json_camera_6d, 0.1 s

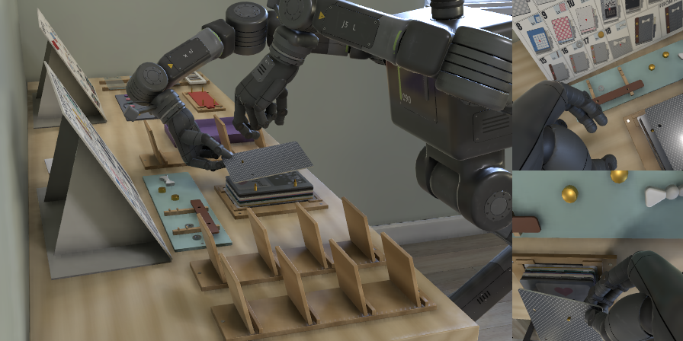R -60 -26 1481, 91 27 -31, -9 86 50, 0, tips 15 41 123, 23 52 125, 6 51 125, -10 43 55, -22 42 51. L 16 -80 1277, 18 71 68, 91 -39 17, 34, tips 15 -23 124, 24 -71 125, 6 -71 125, -10 -40 66, -21 -39 60. Base. Camera 531, 0 -94 -33
{"right": {"position": [-0.060, -0.026, 1.481], "rotation": [-0.406, 0.426, -0.808, -0.087, 0.862, 0.499], "gripper": 0.000, "thumb": [0.015, 0.041, 0.123], "index": [0.023, 0.052, 0.125], "middle": [0.006, 0.051, 0.125], "ring": [-0.010, 0.043, 0.055], "little": [-0.022, 0.042, 0.051]}, "left": {"position": [0.016, -0.080, 1.277], "rotation": [-0.384, -0.582, 0.716, 0.905, -0.391, 0.168], "gripper": 0.034, "thumb": [0.015, -0.023, 0.124], "index": [0.024, -0.071, 0.125], "middle": [0.006, -0.071, 0.125], "ring": [-0.010, -0.040, 0.066], "little": [-0.021, -0.039, 0.060]}, "base": [0.000, 0.000, 0.000]}

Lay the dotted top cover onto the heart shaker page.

{"right": {"position": [-0.058, -0.026, 1.477], "rotation": [-0.402, 0.416, -0.816, -0.118, 0.860, 0.497], "gripper": 0.000, "thumb": [0.019, 0.075, 0.104], "index": [0.019, 0.035, 0.116], "middle": [0.004, 0.032, 0.113], "ring": [-0.011, 0.042, 0.056], "little": [-0.022, 0.042, 0.050]}, "left": {"position": [0.016, -0.080, 1.277], "rotation": [-0.384, -0.582, 0.716, 0.905, -0.391, 0.168], "gripper": 0.034, "thumb": [0.015, -0.023, 0.124], "index": [0.024, -0.071, 0.125], "middle": [0.006, -0.071, 0.125], "ring": [-0.010, -0.040, 0.066], "little": [-0.022, -0.039, 0.059]}, "base": [0.000, 0.000, 0.000]}
